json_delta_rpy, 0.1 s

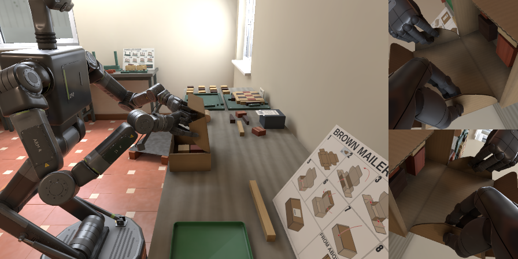R 543 -87 932, 92 -2 -38, 2 100 0, 0, tips 14 33 124, 23 47 123, 3 46 124, -10 43 55, -22 42 50. L 539 99 932, 93 5 -38, -5 100 0, 0, tips 14 -32 124, 22 -45 124, 6 -45 122, -10 -43 56, -22 -42 51. Base. Camera 556 -932 1304, -2 92 -39, 100 1 -2

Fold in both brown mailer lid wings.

{"right": {"position": {"x": -0.2, "y": 0.2, "z": -0.4}, "middle": {"middle_x": 0.7, "middle_y": 1.1, "middle_z": 0.7}}, "left": {"position": {"x": -0.1, "y": -0.6, "z": -0.3}, "rotation": {"roll": -0.1, "pitch": -0.2, "yaw": 0.1}}}
